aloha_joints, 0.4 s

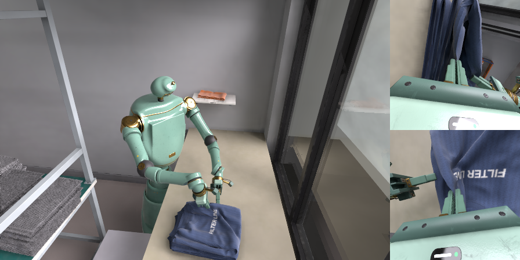R joints 68 20 -48 57 97 -101 -163, 632 -166 950, 13 34 -93, 62 -76 -19, 5. L joints 48 7 -58 62 60 -21 -102, 627 -69 892, 61 -69 -38, 25 -29 92, 2. Torso joints 360. Base. Camera 1209 -857 1877, -62 63 -47, 71 70 1
[0.845, 0.130, -1.010, 1.088, 1.046, -0.360, -1.785, 0.02, 1.189, 0.357, -0.841, 0.990, 1.701, -1.759, -2.839, 0.04, 0.360, 0.000, 0.000, 0.000]

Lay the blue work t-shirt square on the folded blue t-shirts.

[0.884, 0.083, -1.008, 1.033, 1.042, -0.396, -1.760, 0.00, 1.189, 0.357, -0.840, 0.989, 1.703, -1.759, -2.840, 0.02, 0.360, 0.000, 0.000, 0.000]
